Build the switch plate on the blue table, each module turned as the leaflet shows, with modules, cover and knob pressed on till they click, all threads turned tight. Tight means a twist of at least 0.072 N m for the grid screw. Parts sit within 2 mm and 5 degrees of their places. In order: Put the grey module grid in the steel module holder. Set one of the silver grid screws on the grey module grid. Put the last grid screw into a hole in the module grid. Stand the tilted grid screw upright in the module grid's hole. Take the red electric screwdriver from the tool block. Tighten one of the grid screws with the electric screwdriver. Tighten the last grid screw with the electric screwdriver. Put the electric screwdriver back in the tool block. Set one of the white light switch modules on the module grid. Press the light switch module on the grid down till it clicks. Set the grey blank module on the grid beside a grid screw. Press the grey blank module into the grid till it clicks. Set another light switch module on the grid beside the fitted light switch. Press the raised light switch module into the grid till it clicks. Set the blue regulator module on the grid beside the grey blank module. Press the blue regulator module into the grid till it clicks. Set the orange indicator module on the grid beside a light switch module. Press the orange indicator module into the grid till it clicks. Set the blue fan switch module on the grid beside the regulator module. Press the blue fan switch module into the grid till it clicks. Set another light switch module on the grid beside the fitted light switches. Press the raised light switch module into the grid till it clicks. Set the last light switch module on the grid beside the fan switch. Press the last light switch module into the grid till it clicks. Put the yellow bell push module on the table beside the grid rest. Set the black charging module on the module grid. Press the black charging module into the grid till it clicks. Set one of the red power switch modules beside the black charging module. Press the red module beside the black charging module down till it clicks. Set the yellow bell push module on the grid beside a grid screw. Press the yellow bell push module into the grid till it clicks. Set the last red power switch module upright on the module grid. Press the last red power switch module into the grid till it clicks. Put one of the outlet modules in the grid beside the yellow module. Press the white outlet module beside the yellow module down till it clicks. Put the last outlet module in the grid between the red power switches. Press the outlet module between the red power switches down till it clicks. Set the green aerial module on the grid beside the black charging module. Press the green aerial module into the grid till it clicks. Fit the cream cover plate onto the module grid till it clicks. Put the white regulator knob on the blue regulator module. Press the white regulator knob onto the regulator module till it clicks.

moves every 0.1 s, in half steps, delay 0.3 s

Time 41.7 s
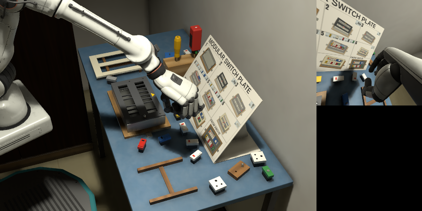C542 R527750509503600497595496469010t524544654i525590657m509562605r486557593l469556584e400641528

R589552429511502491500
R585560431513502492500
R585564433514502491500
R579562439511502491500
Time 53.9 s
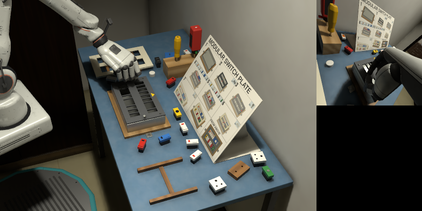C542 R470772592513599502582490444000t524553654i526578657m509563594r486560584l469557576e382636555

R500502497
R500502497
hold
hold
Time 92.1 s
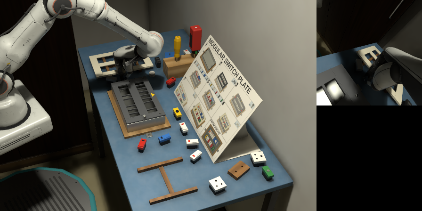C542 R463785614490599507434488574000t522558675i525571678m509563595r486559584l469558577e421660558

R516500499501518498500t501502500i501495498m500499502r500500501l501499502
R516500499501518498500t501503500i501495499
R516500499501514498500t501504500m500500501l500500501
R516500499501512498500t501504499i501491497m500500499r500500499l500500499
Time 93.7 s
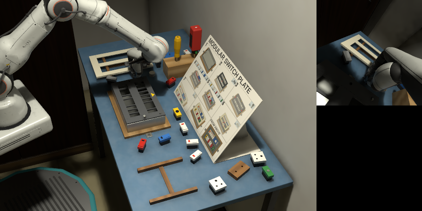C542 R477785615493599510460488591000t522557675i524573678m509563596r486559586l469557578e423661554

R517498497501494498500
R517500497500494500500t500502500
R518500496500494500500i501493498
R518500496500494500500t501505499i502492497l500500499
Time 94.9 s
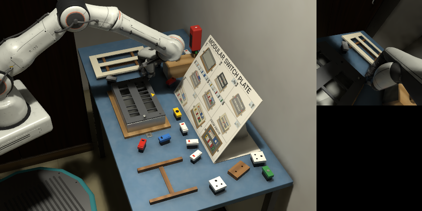C542 R489785613491599509447488584000t521557676i524573678m509564592r485560582l469558575e432673556

R497500498
Rt501503500i500498500m500499502r500500501l501500501
R497494498t501502500i500499500m500499505r500499504l501499503
R497486498t501503499i501498499m500499506r500498505l501499504
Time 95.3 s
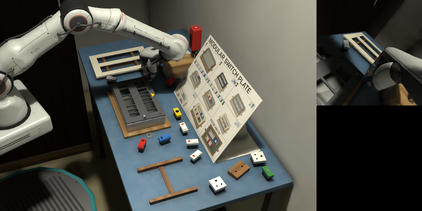C542 R490785613491599508444488582000t520556676i524572678m509564592r486560582l469558574e433674556

R497472498i501497499m500499504r500499503
R498460499m500500501
R498446499
R498440499
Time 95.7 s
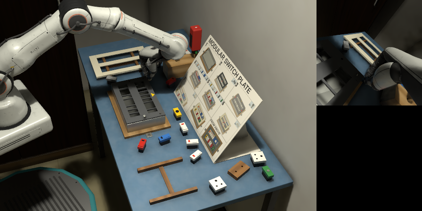C542 R489782613491599508444488582000t520556676i524574678m509562597r486558586l470557578e432673556

R498458499
R498486499
R498500499500500500500
hold
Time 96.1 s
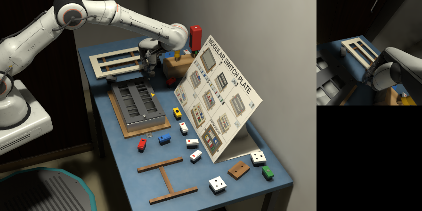C542 R490772613491599509444488582000t520556676i524574679m509562597r486559586l470557578e429668555

hold
R497488500t501502499
R497480500
R498474499
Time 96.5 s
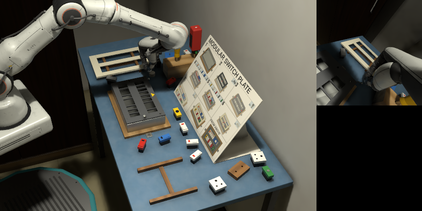C542 R490772613491599509444488582000t520556676i524574679m509562597r486559586l470557578e429668555

R498478499
R498484499i500498499
hold
hold
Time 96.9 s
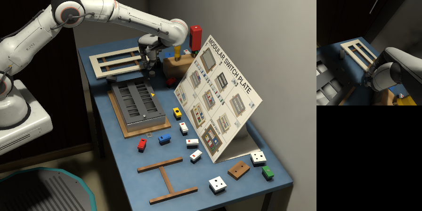C542 R489767613491599509444488582000t520556676i524574678m509562597r486559586l470557578e427666554

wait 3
Rt500494502i499509503
Rt500475505i498532505m500499502r500500501
Rt500445504i497552503m500499505r500500503l501499502
Rt501441499i499563495m500500507r500498505l501498503
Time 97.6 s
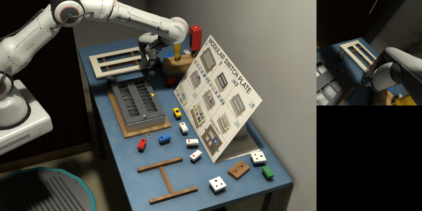C542 R489767613491599509444488582000t520556676i524574678m509562597r486559586l470557578e427666554

Rt502459496m500499505r500498505l501498504
Rt501475494m500500503r500499504l500500502
Ri500507498m500500502r500500503l500500502
Rt500493498l500500502
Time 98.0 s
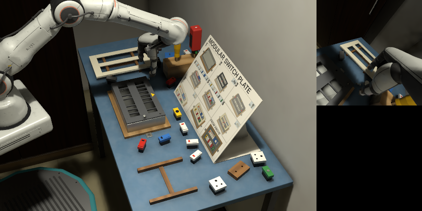C542 R489767613491599509444488582077t521500679i521635680m509562603r486557590l470555581e427666554

hold
hold
Rt500501500i500499500
Rt500509502i500497501
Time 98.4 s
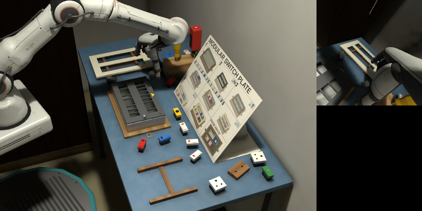C542 R489767613491599509444488582101t522483675i521649676m509562606r486557594l470555584e427666554

R498496499t500514502i500492502
R498492499t500517502i500487502
R500490500t500513500i500484501
R500490500t500510500i500488500
R498490499t499510500i500489500
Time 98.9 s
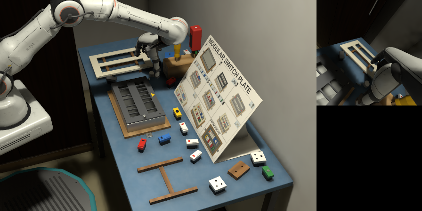C542 R489766613491599509444488582083t522497677i521640678m509562606r486557594l470555584e427666554

R498490499t500513500i500489500
R498490499t500511500i500489500
R498492499t500509499i500489499
R498494499t500507495i500488491
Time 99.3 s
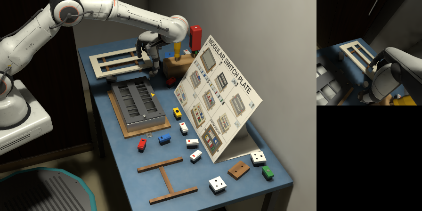C542 R490764613491599509444488582060t521511677i522624678m509562606r486557594l470555584e427665554

R497496500498498499500t500509488i500488485
Rt501509484i502488481
R499498502t500504490i502490487
R500500500500498500500t501504490i502490494
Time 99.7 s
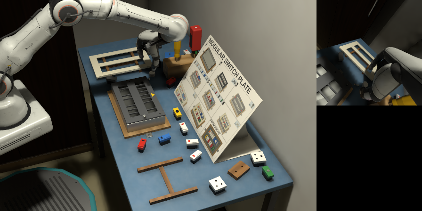C542 R490763613492599508444489582039t522523672i522607670m509562606r486557594l470555584e426665554

R499502502t501509493i501491498
R499502502498498499500t502513494i501494499
R499502502i500494500
R499500502500498497500t501506499i501495500
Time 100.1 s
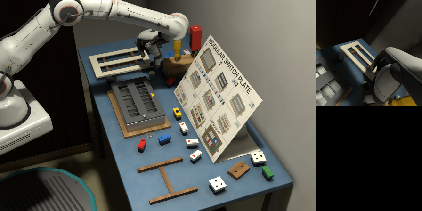C542 R490764613492599508443489581025t523532657i524594657m509562606r486557594l470555584e427665555

R499502502t500502500
R499506502500498500500
R499514502498496499500t500502500
R500518503t500503500
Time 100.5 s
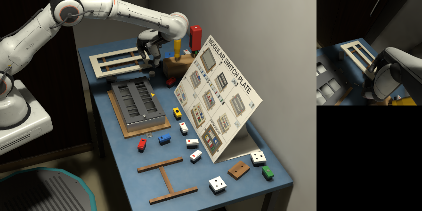C542 R490764614493600507442490581011t524542655i525588657m509561605r486557594l470555584e427666555

R500518503500496497500t500500499i500498499m500500499r500500499l500501500
R500518503t500502499i500496499m500500496r500500496l501501497
R500516503498496499500t501500500i499500500m500501500r500501500l501500500
R499516502t500502501r500500501l500500501
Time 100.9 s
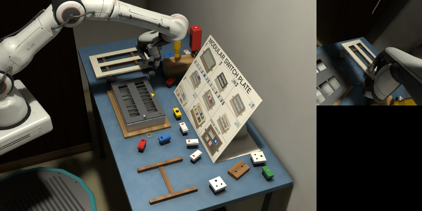C542 R490768614493600506439491579009t524544655i525587657m509561605r486557594l470555584e428668556

R499518502500498497500m500500503
R499514502500498497500l500500501
R499510502500498497500
R499510502500498497500
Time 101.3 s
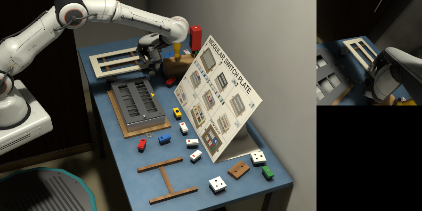C542 R491772615494600505438493578008t524545655i525588657m509562605r486557594l470556584e429670557

R500508500
R500506500500498500500
R500506500
R499506502498498499500
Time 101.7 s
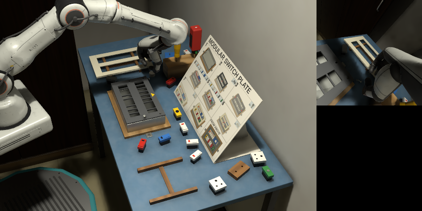C542 R491775616495600504436494577008t524546655i525588657m509561606r486557594l470555585e430671558

R499506502
R499506502
R498506499
R498504499501498498500
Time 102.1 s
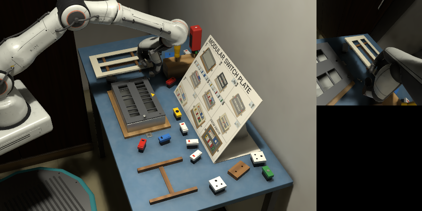C542 R491777616496600503435495576008t524546655i525588657m509561606r486557594l470555585e430672559

R498500499
hold
hold
R498512499
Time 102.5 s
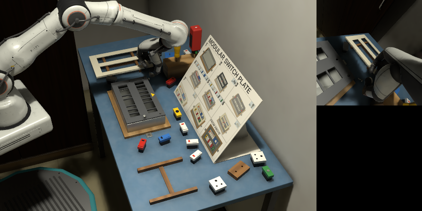C542 R491778616496600504435495576008t524546655i525588657m509561606r486557594l470555585e431673559

R498528499500498500500
R498538499
R498536499
R498532499
R498524499
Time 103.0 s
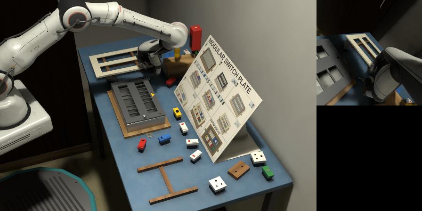C542 R491782616496600503434495575008t524546655i525588657m509561606r486557594l470555585e432676560

R498518499
R498512499
R498508499
R498504499
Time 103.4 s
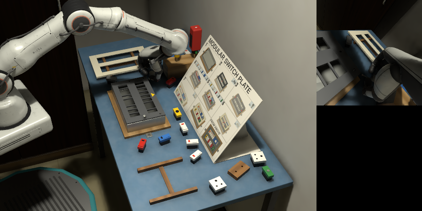C542 R491789616496600503434495575008t524546655i525588657m509561606r486557594l470555585e434679560

hold
R498500499
hold
hold
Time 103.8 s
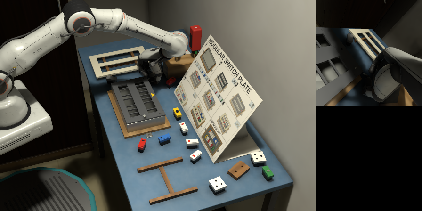C542 R491791616496600503434495575008t524546655i525588657m509561606r486557594l470555585e434679560

hold
hold
R498500499
hold
R498502499
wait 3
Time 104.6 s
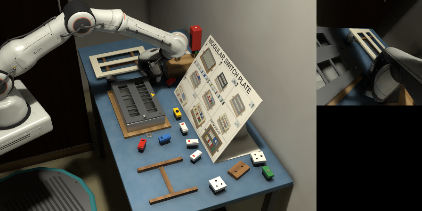C542 R491791616496600503434495575007t524546655i525588657m509561606r486557594l470555585e434679560

hold
R497502500
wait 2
R498500499t500504500i501495500
hold
R498500499500500500500t500504500i501495500
Rt500503500i500495500
Ri500495500
Rt500503500i500495500
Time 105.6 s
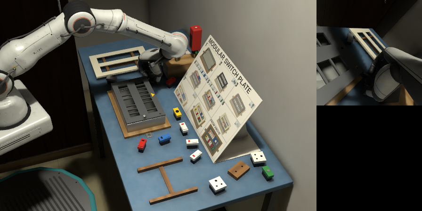C542 R491791616496600503434495575002t524549654i526584657m509561606r486557594l470555585e434679560

Rt500503500i501495500
Rt500504500i501495500
R498502499t500499500i500499500
R498502499t500501499i500499499m500500498r500500498l500500499
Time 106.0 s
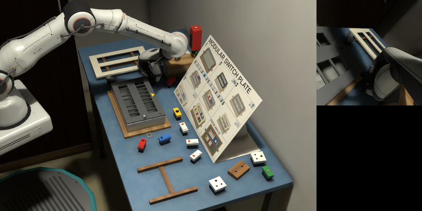C542 R491791616496600503434495575000t524552655i526579657m509561605r486557594l470555585e434679560

R498500499t501503498i500498498m500499495r500500496l501500496
Rr500500496
Ri500497499m500500495r500500496l501501496
R498500499m500500495r500500496l501501496
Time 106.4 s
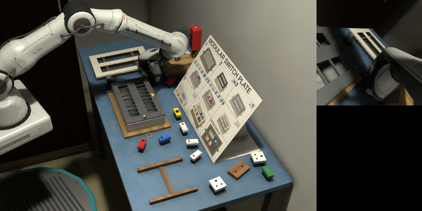C542 R491791616496600503434495575000t524553654i526577656m509561605r486557593l470555584e434679560

Rr500500496
Rm500500496r500501496l500501497
Rm500500496r500501496l500501497
hold
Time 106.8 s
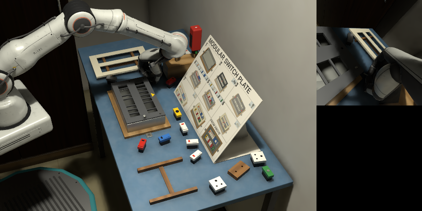C542 R491791616496600503434495575000t525554654i526577656m509561598r486557587l470556579e434679560

Rm500501497r499501498l500501498
hold
Rm500502498r499502499l500501499
hold
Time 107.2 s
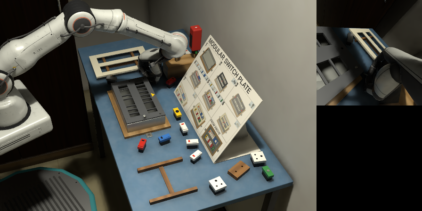C542 R491791616496600503434495575000t525554654i526577656m509561593r486558583l470558575e434679560

hold
R498498499
R498496499
R498492499
R498486499
R498480499
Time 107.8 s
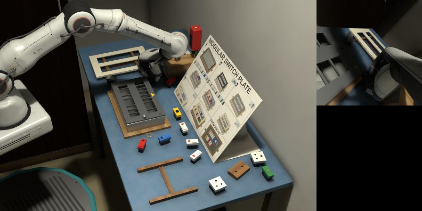C542 R491791616496600503434495575000t525554654i526577656m509563591r485559582l469559574e434679560

R498476499
R500472500
R500468500
R498464499
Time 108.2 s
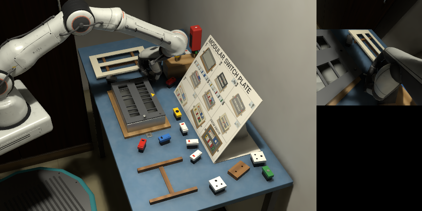C542 R491788616496600503434495575000t525554654i526577656m509563591r485559582l469559574e433677560

R498464499
R498478499
hold
hold
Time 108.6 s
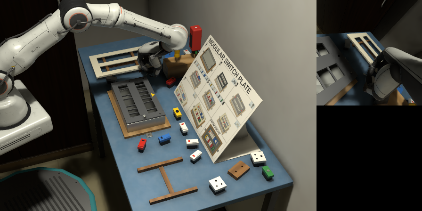C542 R491780616497600503434495575000t525554654i526577656m509563591r485559582l469559574e431674559

hold
R498480499
R498458499
R498434499
